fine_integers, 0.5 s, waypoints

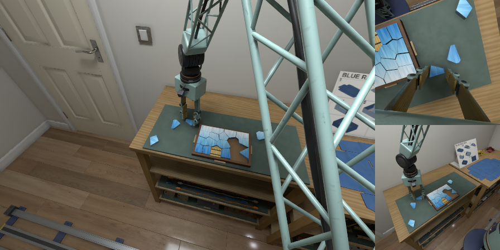R 675 374 48, 0 0 -100, 45 89 0, 63. Camera 57 230 674, 66 17 -73, 25 -97 0
67518,37415,4757,-7209,-30548,16,6319

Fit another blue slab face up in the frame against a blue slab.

67486,37402,4352,-7213,-30573,-17,4619
